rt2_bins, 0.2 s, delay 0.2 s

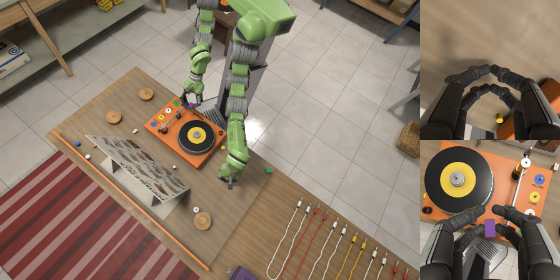R 372 264 178, 30 30 -91, 71 -71 0, 9, tips 18 -15 145, 18 11 144, -18 15 146, -18 -16 146. L 332 638 75, 0 0 -100, 83 -55 0, 0, tips 18 7 146, 18 -6 146, -18 -6 146, -18 7 146. Base. Camera 622 836 1114, -26 -35 -90, -90 42 10

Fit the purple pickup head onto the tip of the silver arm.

0 128 128 128 128 128 128 255 128 133 125 128 121 124 128 122 124 128 134 124 128 128 128 128 128 128 254 128 128 128 128 128 128 128 128 128 128 128 128 126 129 126
